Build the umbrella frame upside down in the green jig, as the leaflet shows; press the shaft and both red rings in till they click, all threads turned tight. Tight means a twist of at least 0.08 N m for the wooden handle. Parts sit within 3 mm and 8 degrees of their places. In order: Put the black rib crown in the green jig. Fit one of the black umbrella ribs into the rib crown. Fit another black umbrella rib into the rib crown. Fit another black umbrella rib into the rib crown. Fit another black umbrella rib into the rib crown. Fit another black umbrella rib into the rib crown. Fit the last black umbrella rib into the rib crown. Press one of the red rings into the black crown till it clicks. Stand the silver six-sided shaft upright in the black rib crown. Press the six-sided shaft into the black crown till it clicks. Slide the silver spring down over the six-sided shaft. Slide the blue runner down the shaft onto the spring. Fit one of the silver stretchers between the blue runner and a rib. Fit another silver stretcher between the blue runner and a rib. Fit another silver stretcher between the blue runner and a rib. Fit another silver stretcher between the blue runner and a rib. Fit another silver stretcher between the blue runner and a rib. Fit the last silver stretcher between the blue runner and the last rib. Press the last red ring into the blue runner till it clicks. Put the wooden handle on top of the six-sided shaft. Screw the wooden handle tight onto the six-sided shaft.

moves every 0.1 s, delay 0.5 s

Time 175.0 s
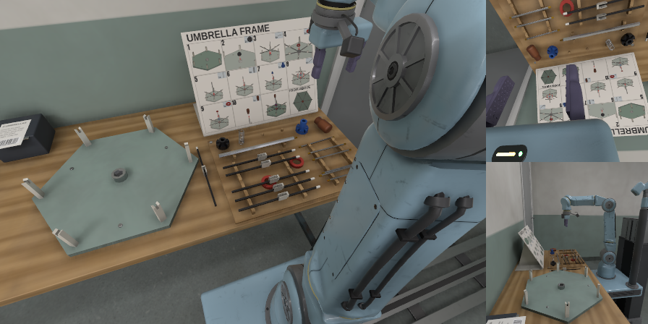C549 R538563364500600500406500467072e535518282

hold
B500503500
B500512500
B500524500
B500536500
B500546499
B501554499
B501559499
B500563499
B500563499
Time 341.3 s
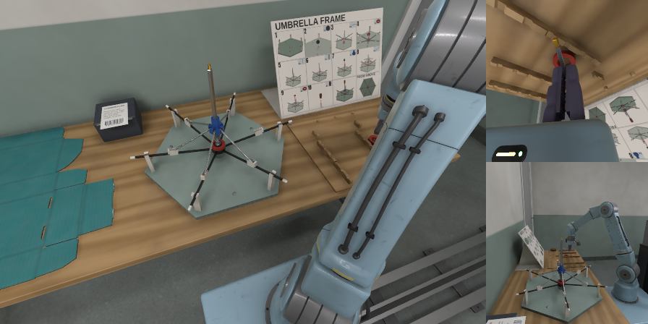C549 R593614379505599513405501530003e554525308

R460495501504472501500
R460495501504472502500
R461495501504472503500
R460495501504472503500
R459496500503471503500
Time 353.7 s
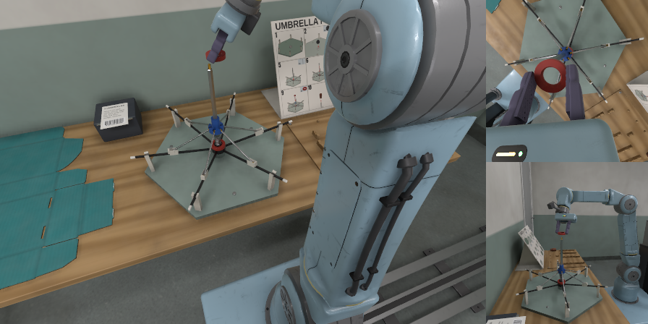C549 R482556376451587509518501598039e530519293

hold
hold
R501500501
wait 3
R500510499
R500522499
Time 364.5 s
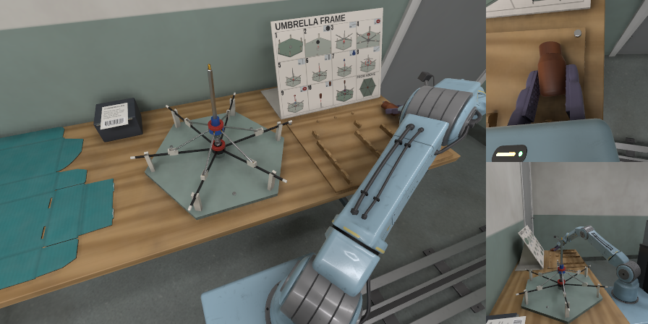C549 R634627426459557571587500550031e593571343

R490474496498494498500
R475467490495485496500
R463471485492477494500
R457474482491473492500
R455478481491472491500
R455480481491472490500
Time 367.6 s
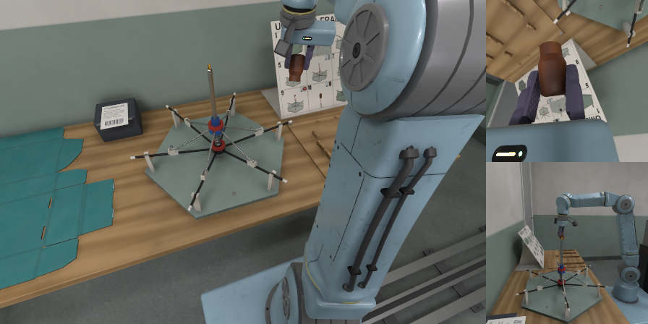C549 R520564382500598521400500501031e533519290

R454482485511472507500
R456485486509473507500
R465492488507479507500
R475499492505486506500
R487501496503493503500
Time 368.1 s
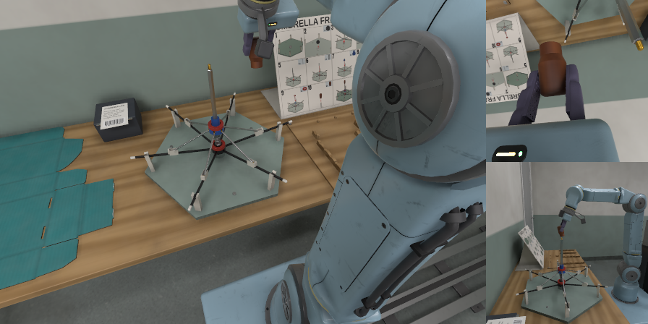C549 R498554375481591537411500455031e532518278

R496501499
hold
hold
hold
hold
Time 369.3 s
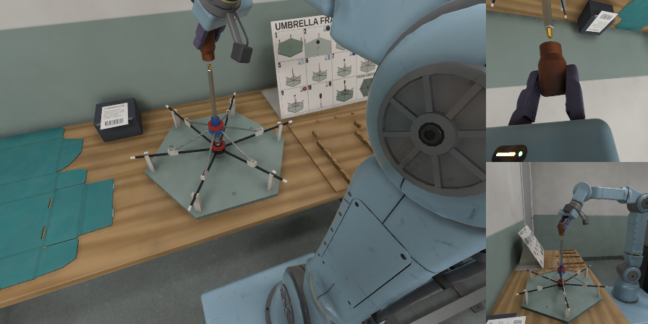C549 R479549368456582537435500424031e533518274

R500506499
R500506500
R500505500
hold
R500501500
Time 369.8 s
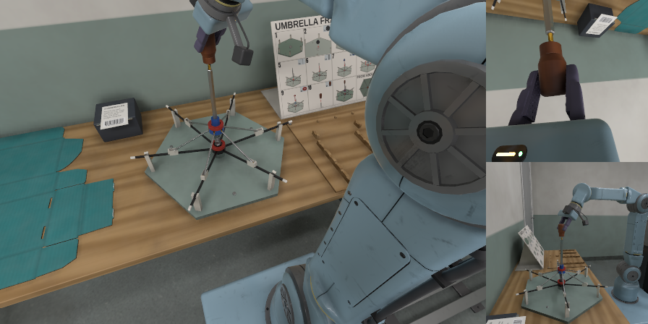C549 R479552368457583537435500424031e533518274

hold
hold
R499500499500500500512
R499500498499498499500
R500501495495486493500
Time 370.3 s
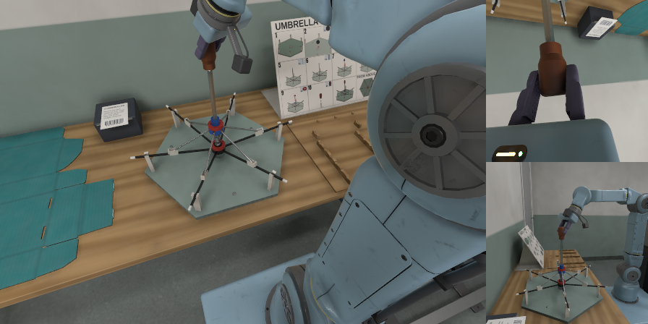C549 R479554368457582537435500424031e533518274

R502502494491474486500
R505503496491468482500
R506502497492467481500
R506502498494466481500
R507503499497466480500
R508502499500467480500
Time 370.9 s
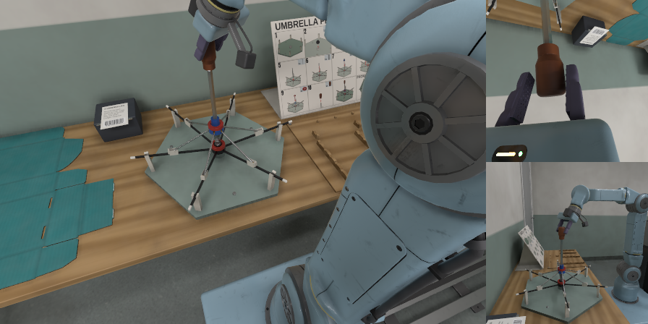C549 R479554366460589523452501413043e532518280

R506501500502469481500
R504501501502480488500
hold
hold
hold
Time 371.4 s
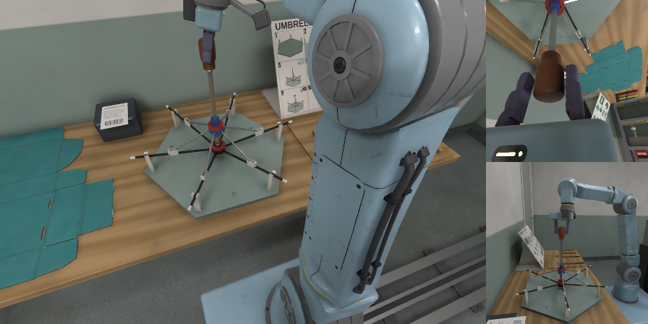C549 R483555365489599499512500401043e527520295

R499500502500500500485
R498500504500504500500
R496500503500521500500
R495500500500539500500
R494500500500547500500
R493500501500549500496
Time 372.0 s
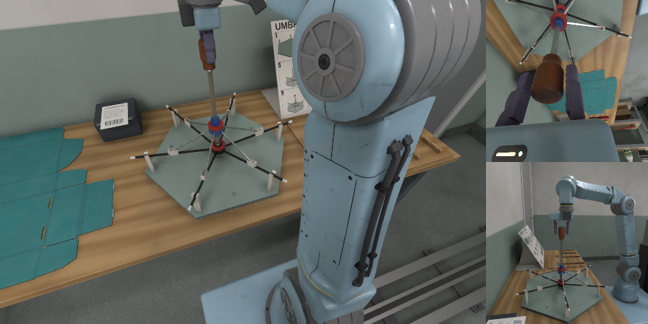C549 R484556365500600500529500404043e525521297

R493500503500549500500
R494500504500549500500
R495500505500551500500
R496500506500552500500
R497500507500551500500
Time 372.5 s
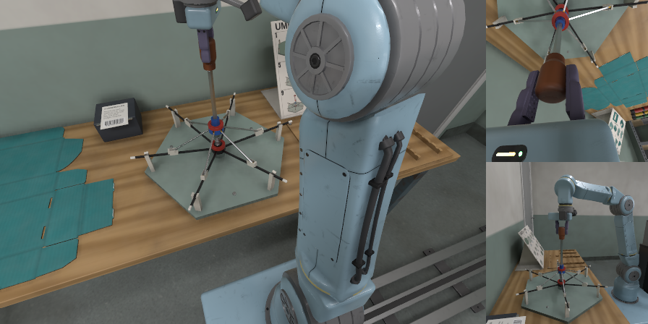C549 R481556366500600500464500407031e524521299

R498500508500551500500
R500500507500552500500
R501500507500552500500
R503500507500552500500
R504500507500552500500
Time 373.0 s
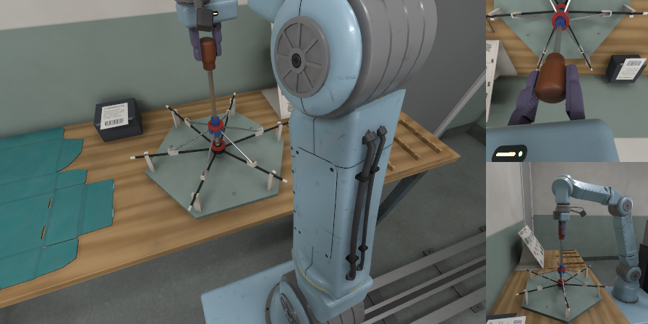C549 R478556369500600499406500466031e521522302

R505500505500552500500
R506500504500552500500
R507500503500551500500
R508500502500552500500
R508500500500552499500
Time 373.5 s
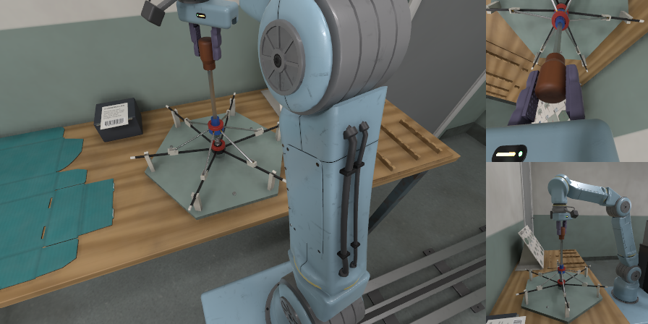C549 R479556373500600499425500566031e518523304

R507500499500552499500
R507500497500552500500
R507500496500551500500
R505500495500550500500
R504500495500550500500
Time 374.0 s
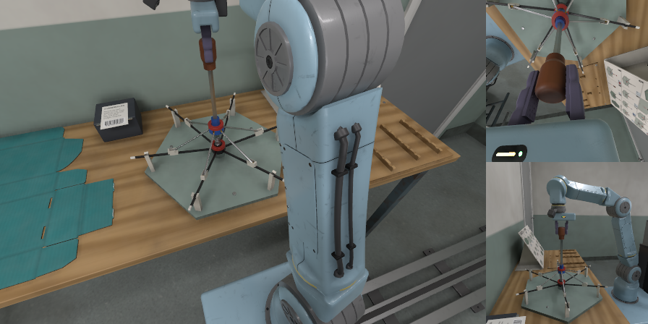C549 R482556374500600500502500600031e517523303

R503500493500550500500
R502500493500549500500
R500500495500538500500
R500500497500519500500
R500500499
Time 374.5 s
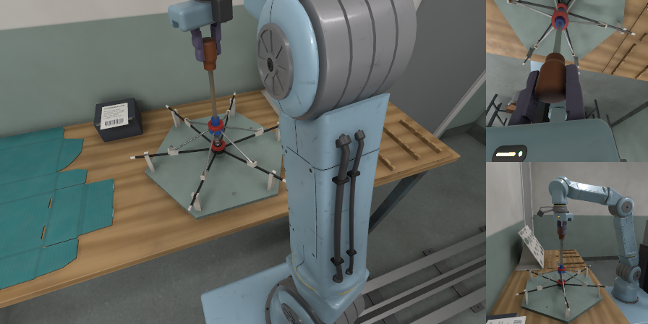C549 R485556373500600500583500556031e518522299

hold
hold
R502500500500500500510
R504500500500496500500
R504500503500480500500
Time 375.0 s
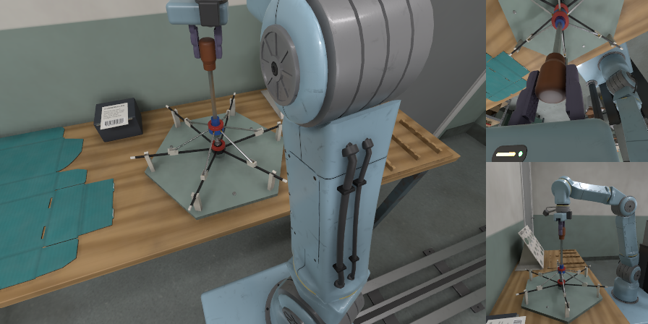C549 R486556370500600500600500496031e518522297

R501500507500462500500
R498500509500452500500
R496500508500450500500
R495500507500450500500
R494500506500450500500
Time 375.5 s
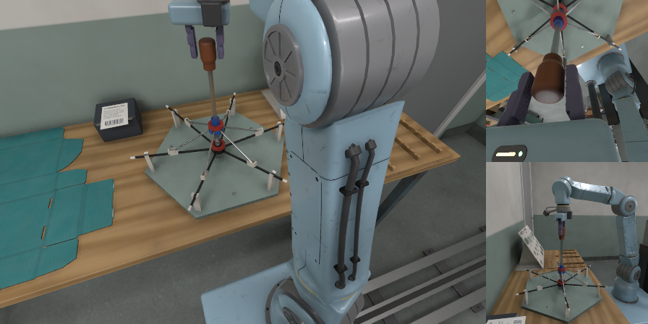C549 R487556371500600500600500508042e519521297

R492500505500449500500e501503509
R491500503500448500500
R491501502500447500500
R490500500500447500500
R491500498500447500500
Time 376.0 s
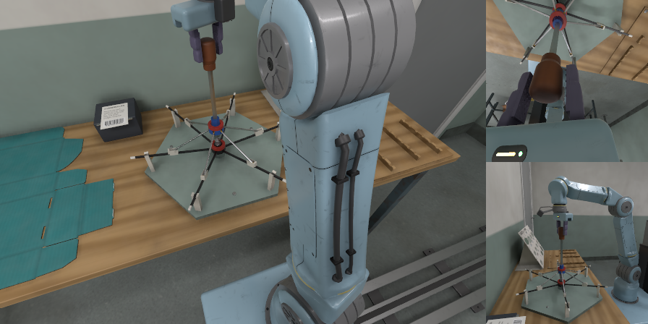C549 R485556375500600500546500589042e518523302

R491500496500447500500
R492500494500447500500
R494500493500447500500
R496500491500447500500
R497500491500447500500
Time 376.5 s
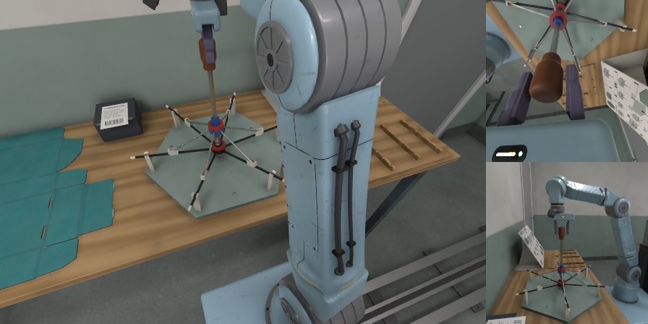C549 R480556375500600499460500591042e518524305

R498500491500447500500
R500500490501447500500
R503500491501448500500
R504499491500449500500
R505500493500450500500
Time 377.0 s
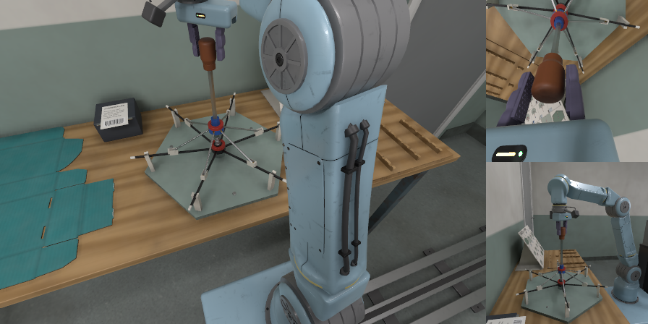C549 R477556371500600499401500516042e519523304

R506500494500451500500
R508500495500452500500
R508500497500452500500
R509500498500452500500
R509500500500452500500
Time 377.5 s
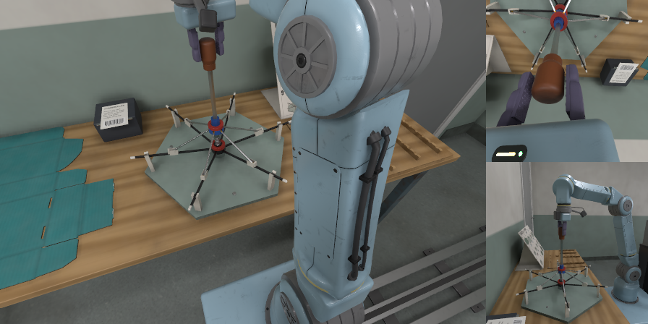C549 R479556366500600500431500428042e523522299

R509499501500451500500
R508500503500452500500
R507500505500452500500
R506500506500451500500
R505500507500452500500
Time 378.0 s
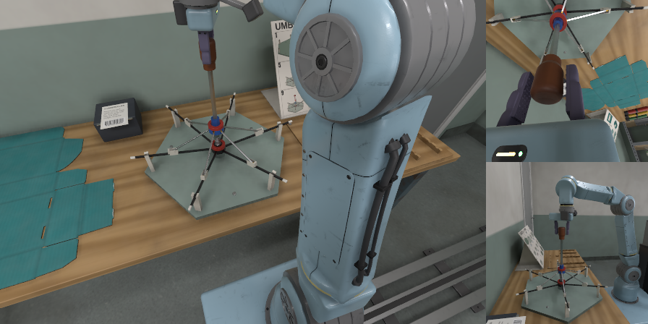C549 R483556365500600499514500401042e526521297

R503500506500463500487
R499500505500481500500
R496500500500506500500
R496501497500530500500
R496500495500544500500
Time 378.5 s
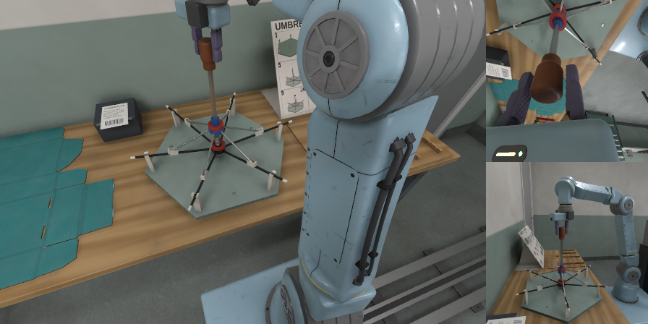C549 R487556368500600500586500449042e527521298

R495500495500547500500
R495500496500548500495
R494500497500548500500
R493500498500548500500
R493500499500549500500
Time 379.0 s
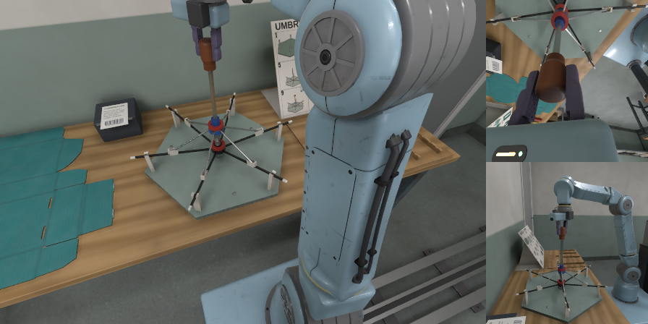C549 R485556367500600500573500432032e526521299

R494500501500549500500
R493500502500549500500
R494500504500549499500
R494501505500550499500
R496501506500551500500
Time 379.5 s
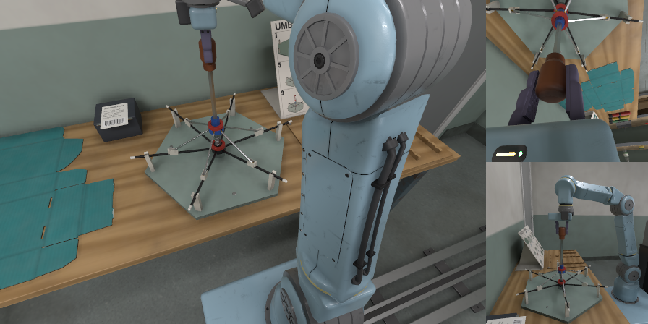C549 R482556366500600500492500400031e525521298

R497500506500550500500
R498500507500550500500
R499501507500551499500
R500501507500552499500
R502500508500553500500
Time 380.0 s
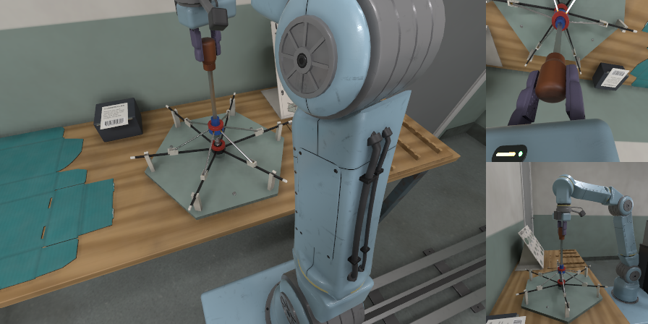C549 R479556368500600500415500447031e522522300

R504500507500553500500
R505500506500553500500
R506500505500553499500
R507501504500553499500
R507500502500553500500
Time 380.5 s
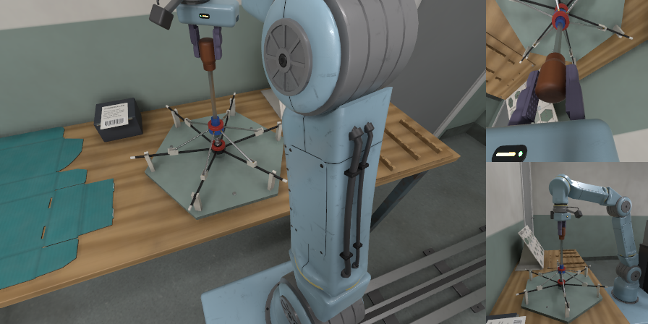C549 R478556372500600500408500540031e519523303

R508500501500553500500
R508500500500553500500
R507500498500552500500
R506500497500551500500
R506500495500551499500
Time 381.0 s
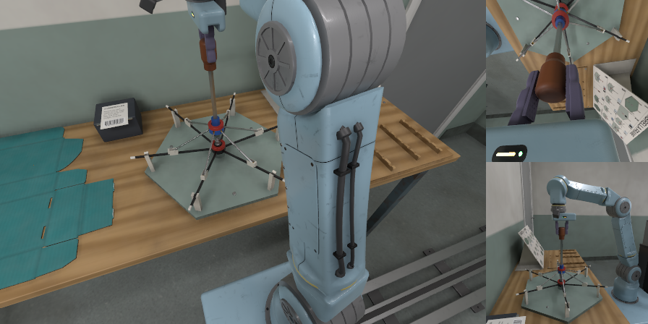C549 R482556374500600500493500600031e518523303

R505500494500551500500
R504500494500550500500
R502500494500549500500
R501500494500545499500
R500500496500528499500
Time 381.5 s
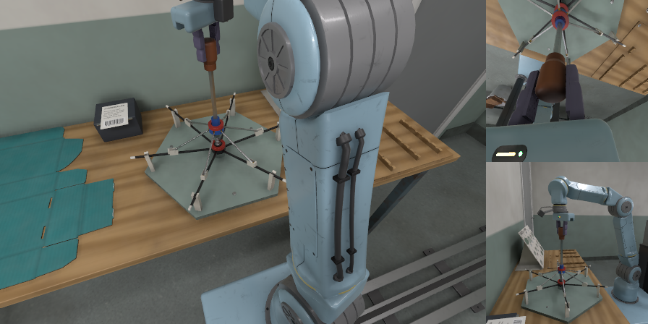C549 R485556373500600499572500570031e518522300

hold
hold
hold
R503500500500500500510
R504500500500497500500
